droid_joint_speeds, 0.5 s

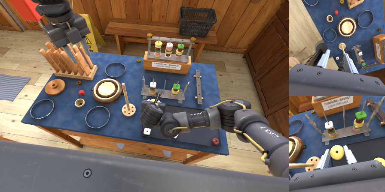R joints 50 8 -109 102 43 -95 -112, 481 2 116, 70 -2 -71, -3 -100 0, 43. L joints 134 36 -127 118 -66 27 -142, 467 280 421, 0 0 -100, 78 -62 0, 44. Torso joints 874. Base. Head 7 58. Camera 119 8 755, 53 6 -85, 12 -99 0

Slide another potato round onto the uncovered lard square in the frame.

[-0.22, -0.09, 0.98, -0.27, -0.32, 0.18, -0.66, 0.70, 0.00, 0.00, 0.00, 0.00, 0.00, 0.00, 0.00, 0.60, 0.000, 0.000, 0.000, 0.000, 0.00, 0.00]
